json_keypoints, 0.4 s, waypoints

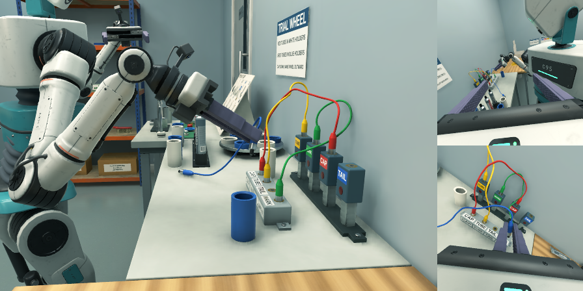R 251 -625 170, 70 -47 -54, -33 -88 35, 13. L 349 46 395, -41 -88 -22, -90 43 -5, 128. Camera -242 -1059 306, 66 71 -23, 73 -68 0
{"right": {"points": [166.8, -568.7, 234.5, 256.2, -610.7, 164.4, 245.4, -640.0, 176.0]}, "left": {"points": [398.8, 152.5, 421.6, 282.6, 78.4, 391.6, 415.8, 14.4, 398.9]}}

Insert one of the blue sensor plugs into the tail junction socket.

{"right": {"points": [193.2, -567.2, 204.3, 294.0, -615.8, 159.8, 284.8, -633.6, 163.0]}, "left": {"points": [399.0, 152.2, 421.5, 282.8, 78.3, 391.5, 415.9, 14.1, 398.9]}}
